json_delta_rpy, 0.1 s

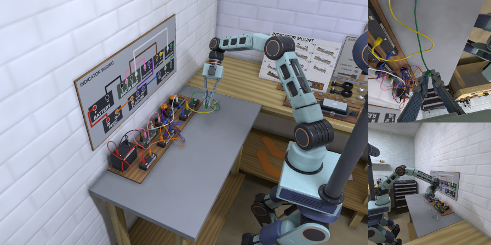R 513 -177 163, -6 61 -79, -100 -10 0, 11. Base. Camera 147 967 1009, 31 -71 -63, -92 -40 0

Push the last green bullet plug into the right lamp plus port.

{"arm": {"position": {"x": 2.0, "y": -8.9, "z": 17.4}, "grip": 0.00}}
